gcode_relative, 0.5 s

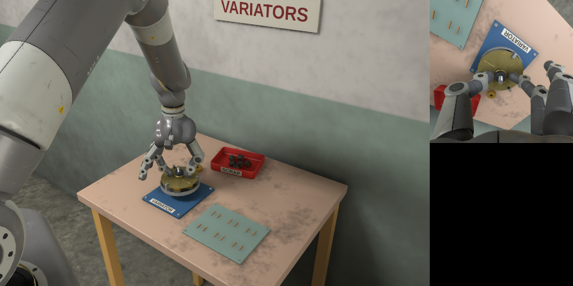R 540 392 85, 0 1 -100, -72 69 1, 30, tips 0 -28 176, 30 95 176, 0 26 178, -30 94 176. Camera 127 -366 665, 50 70 -50, 80 -59 -3

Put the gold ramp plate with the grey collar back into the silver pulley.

G91 G1 X0.4 Y0.9 Z6.3 A0.0 B0.0 C0.0 S44.6
M100 (thumb) 0.0 -29.4 8.9
M100 (index) 0.0 26.8 -18.1
M100 (middle) 0.0 41.0 14.9
M100 (ring) 0.0 28.2 -18.9
